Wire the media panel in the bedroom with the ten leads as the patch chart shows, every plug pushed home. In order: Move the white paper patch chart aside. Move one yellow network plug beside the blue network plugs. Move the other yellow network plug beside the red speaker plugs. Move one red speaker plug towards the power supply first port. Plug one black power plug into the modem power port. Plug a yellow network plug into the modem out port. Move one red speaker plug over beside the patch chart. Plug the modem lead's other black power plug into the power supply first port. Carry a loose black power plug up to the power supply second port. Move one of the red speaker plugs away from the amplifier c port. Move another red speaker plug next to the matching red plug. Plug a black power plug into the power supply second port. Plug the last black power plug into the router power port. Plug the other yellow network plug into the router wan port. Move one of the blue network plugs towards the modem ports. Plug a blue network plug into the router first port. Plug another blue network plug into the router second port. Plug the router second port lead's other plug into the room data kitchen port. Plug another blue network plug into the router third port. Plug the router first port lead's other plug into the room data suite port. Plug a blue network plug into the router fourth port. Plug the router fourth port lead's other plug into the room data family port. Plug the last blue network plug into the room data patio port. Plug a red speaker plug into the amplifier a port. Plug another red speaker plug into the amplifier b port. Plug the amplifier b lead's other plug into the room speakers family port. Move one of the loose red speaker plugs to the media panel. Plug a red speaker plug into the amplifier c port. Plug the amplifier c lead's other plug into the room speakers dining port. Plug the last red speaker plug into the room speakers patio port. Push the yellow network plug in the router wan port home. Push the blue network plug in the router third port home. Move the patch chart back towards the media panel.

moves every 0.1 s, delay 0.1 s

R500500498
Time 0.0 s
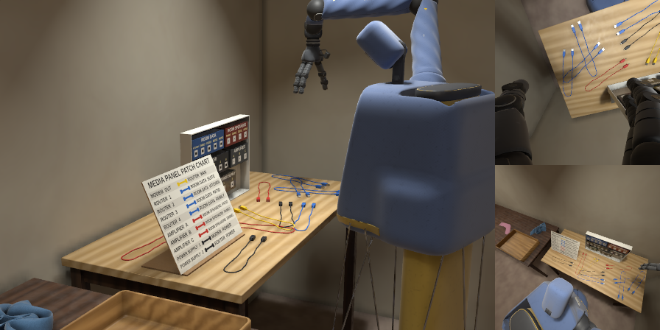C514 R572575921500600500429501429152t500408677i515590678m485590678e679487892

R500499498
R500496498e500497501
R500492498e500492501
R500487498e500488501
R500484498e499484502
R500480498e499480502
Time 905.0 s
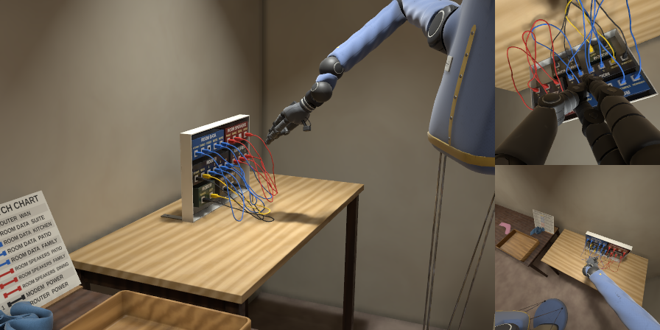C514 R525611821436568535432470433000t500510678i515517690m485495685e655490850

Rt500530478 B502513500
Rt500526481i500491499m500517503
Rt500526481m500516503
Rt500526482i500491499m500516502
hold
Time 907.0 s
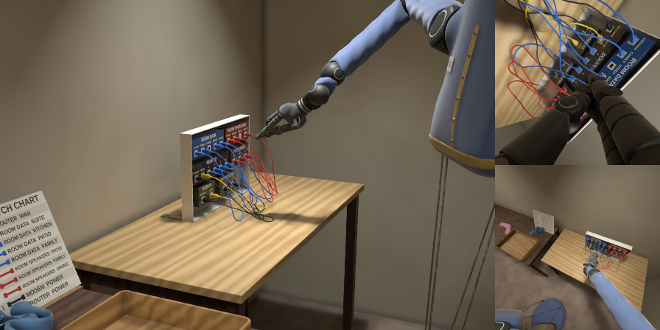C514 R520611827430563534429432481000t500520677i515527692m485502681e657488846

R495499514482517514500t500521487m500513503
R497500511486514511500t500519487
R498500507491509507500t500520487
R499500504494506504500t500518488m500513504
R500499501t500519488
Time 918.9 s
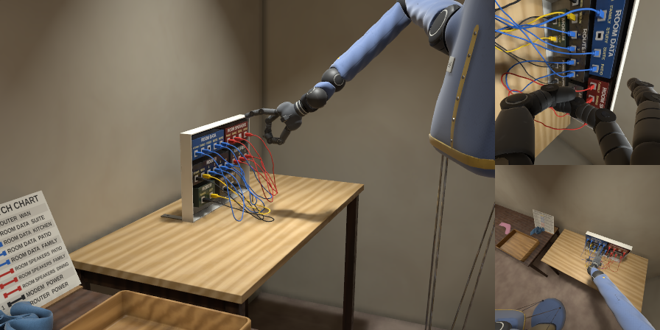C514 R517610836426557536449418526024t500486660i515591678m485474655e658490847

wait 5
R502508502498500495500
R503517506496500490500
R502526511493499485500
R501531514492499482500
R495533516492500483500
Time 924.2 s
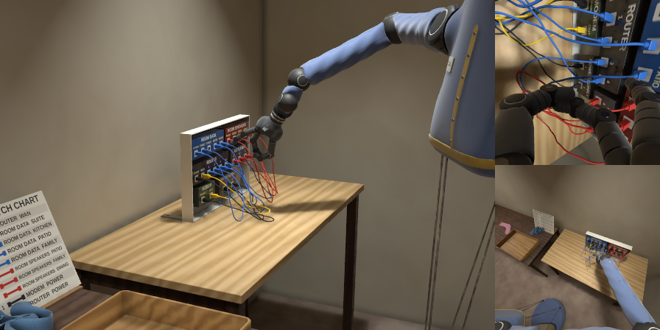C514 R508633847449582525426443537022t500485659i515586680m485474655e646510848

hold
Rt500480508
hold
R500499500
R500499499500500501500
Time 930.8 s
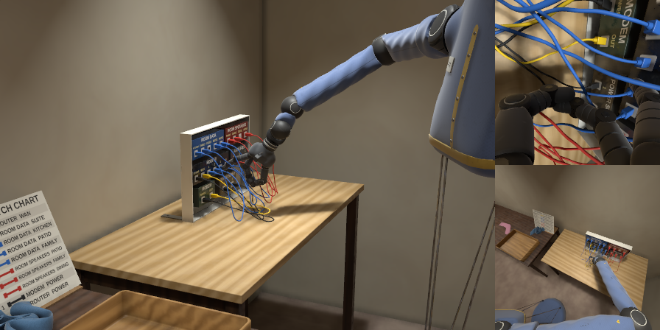C514 R499658842448582525426443536026t500485659i515594677m485474655e636532846

Ri500493503
Ri500491503
Rt500481508i500492503
Ri500495501
Ri500500499
R504500498i500506496
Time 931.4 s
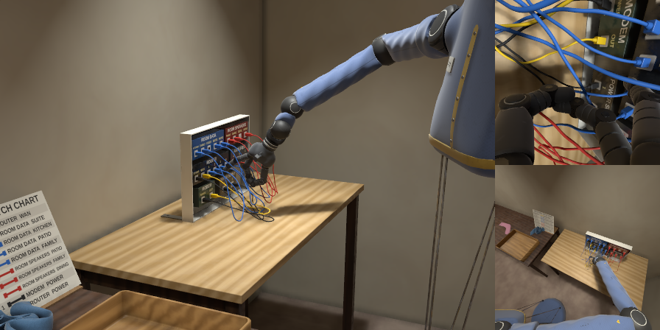C514 R499658842448582525426442536021t500485659i515584680m485474654e636532846

R507500496i500512494
R509498495i500516493
R509496495t500480508i500509497
R507497496i500498502
Ri500493504
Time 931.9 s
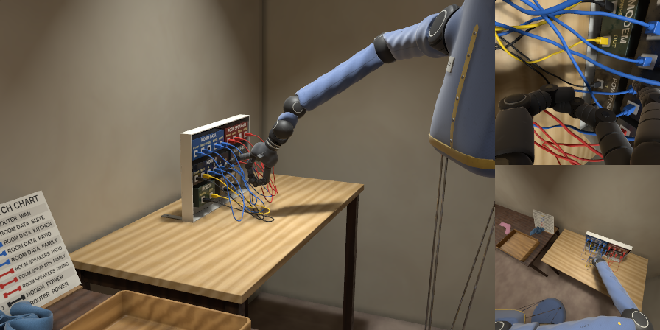C514 R502657841448582525427442536029t500485659i515599674m485474654e637529846

Ri500493504
Rt500481508i500496502
hold
R503500501
R505501504501501499500
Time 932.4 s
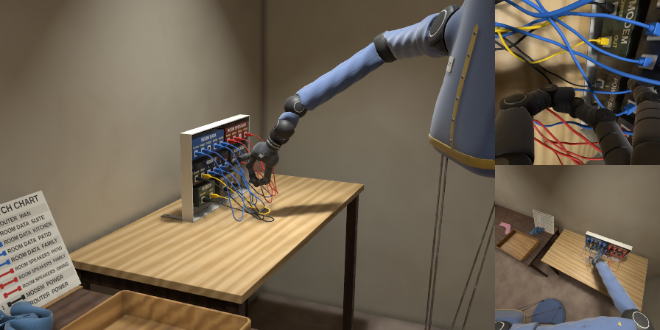C514 R502657841448582525426443536025t500485659i515591678m485474654e637529847

R505501505
R502500503
R500500502
Ri500499500
hold
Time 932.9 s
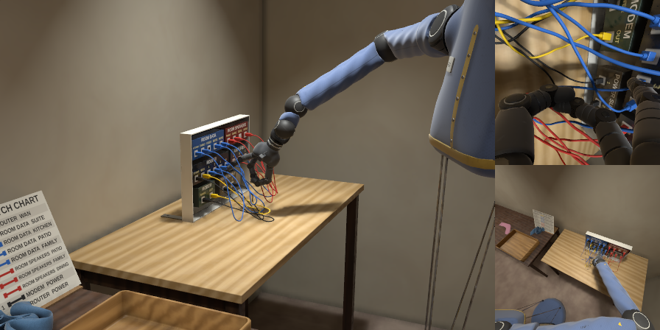C514 R503658843449582526426443536024t500485659i515590678m485474654e637529847

hold
Ri500501499
R500500499i500502499
R499500500i500503499
hold
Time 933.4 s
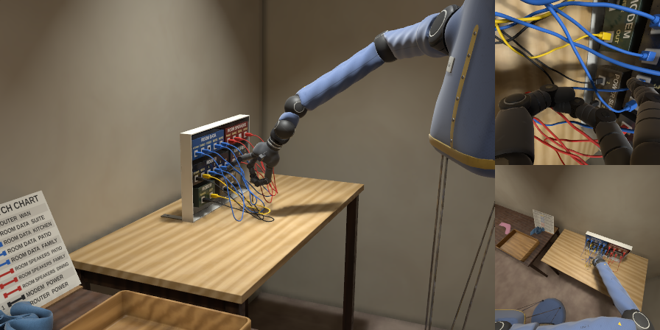C514 R503658843449582526426443536024t500485659i515590678m485474654e637529847

R499499500i500503500
R499499500
R498500501i500503500
R498500501
R501500499500500500500i500506497
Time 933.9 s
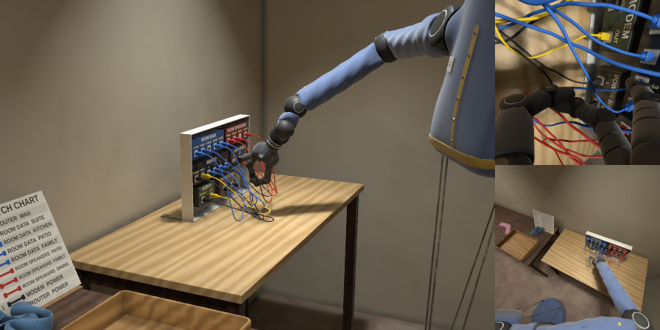C514 R503658843448582526426442535023t500485659i515588680m485474654e637529847

Ri500509494
Ri500510493
Ri500510493
Ri500507495
Ri500504498
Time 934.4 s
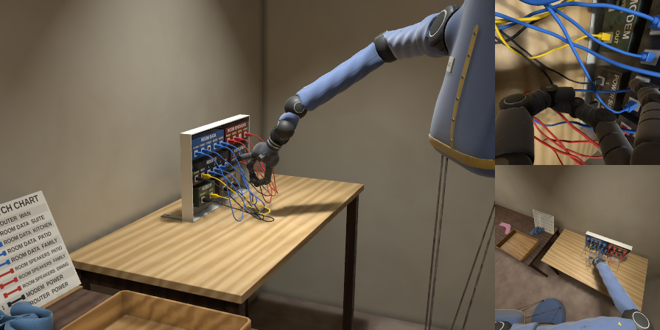C514 R503658843448582526426442535027t500485659i515596674m485474654e637529847

R501499499i500498503
R507498494i500494505
R514495488i500493504
R523487482499500500500
R528479480i500497501
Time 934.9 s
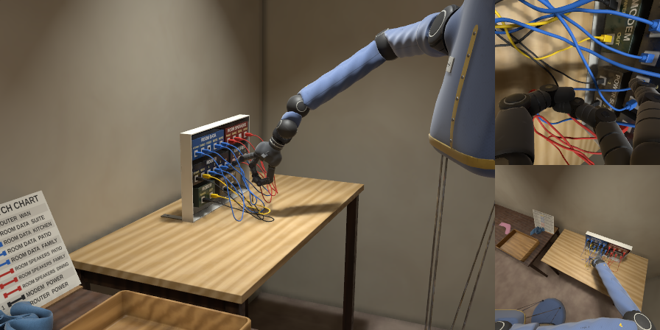C514 R506656840449582526426443536026t500485659i515592677m485474654e638527847

R530474479
R528474477499500499500
R519478471
R508483463
R495490458
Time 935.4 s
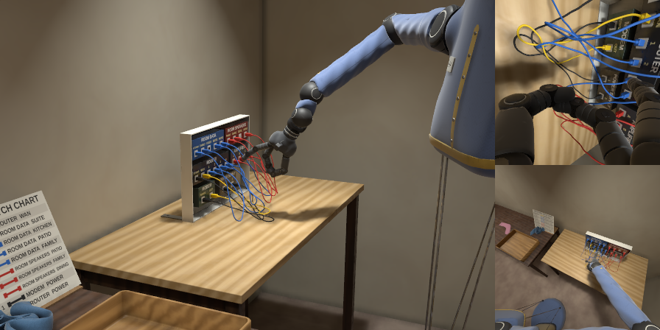C514 R519643825449582525426443536025t500485659i515591678m485474654e645513848

R486495458
R482500458
R480501460500501500500
R476507468
R470514479
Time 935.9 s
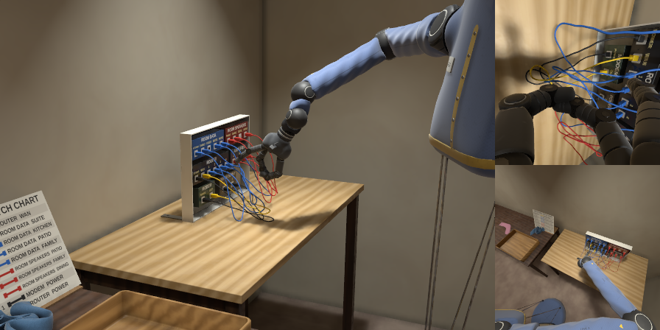C514 R510643806449583525426444537025t500485659i515591678m485474654e638526847

R467522493
R467525504
R473523509
R479518508
R485513506
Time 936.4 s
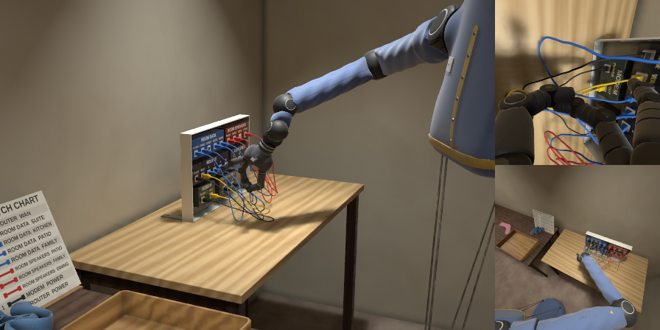C514 R493655806450583525426444537025t500485659i515591678m485474654e625547841

R490508504
R496504501
R500501500
hold
hold
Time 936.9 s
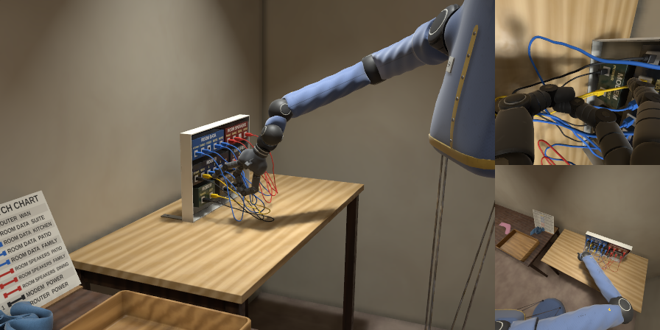C514 R490657808449583525426444537025t500485659i515591678m485474654e624549840

R501500499
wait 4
R498499502e498496501
R495499505500499500500
R493499505
R495499503
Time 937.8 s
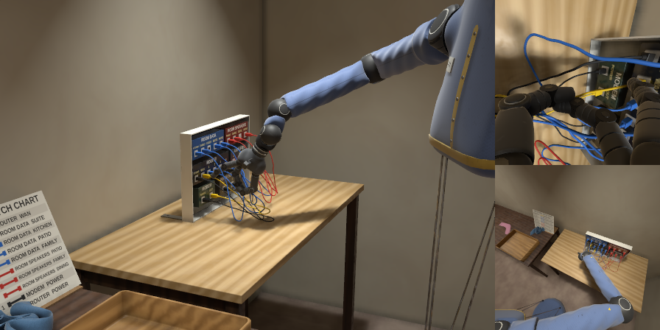C514 R489657809449583525426444536025t500485659i515590678m485474654e623549840

hold
R500500500
R500500499i500501500
Ri500501501
hold
R500500499
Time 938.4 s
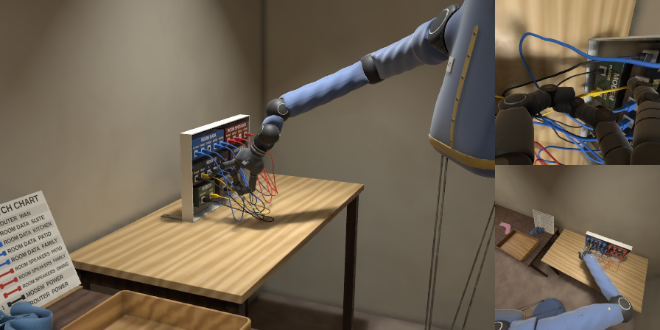C514 R487657810449583524426444536025t500485659i515592678m485474654e623549840

R499500499501501499500i500498501
Ri500497500
Ri500501498
R500500500500500500500i500504496
Ri500502497
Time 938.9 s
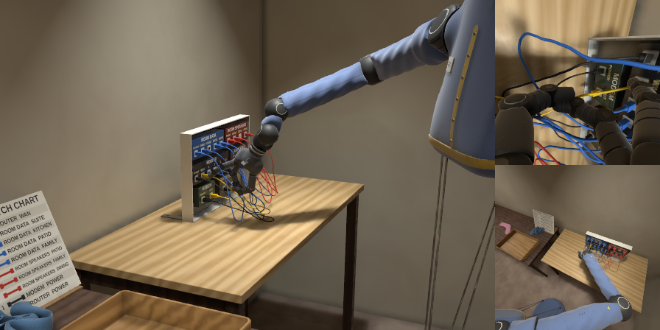C514 R487657810450583526426444536025t500485659i515592677m485474654e622550840

R501499499i500501498
Ri500499501
Ri500498502
R500500499
hold
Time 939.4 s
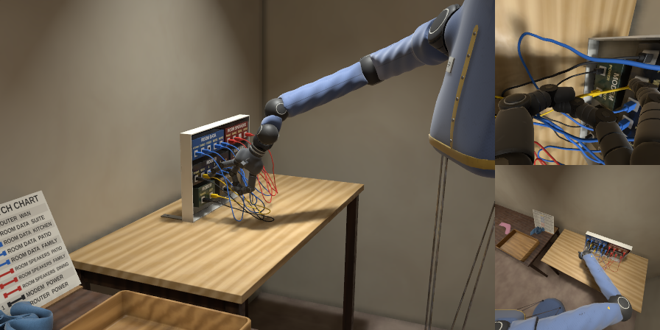C514 R487657810450583525426444536025t500485659i515592676m485474654e622550840

R499500500i500499502
Ri500499502
R499500501i500498502
R498501501i500500501
R498501501i500502499
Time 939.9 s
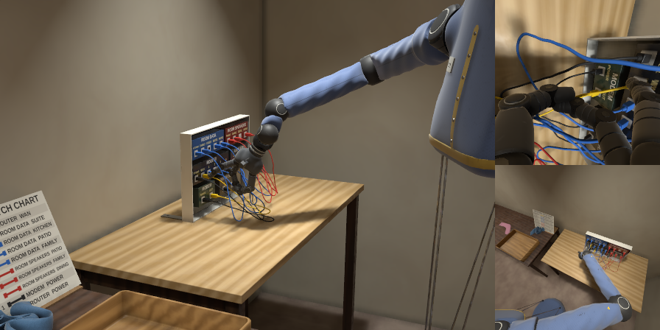C514 R486657810449582526426443536024t500485659i515588680m485474654e622550840

R501500499500500500500i500505497
R501501500i500508495
R501501500499500499500i500509494
Ri500505497
Ri500503499
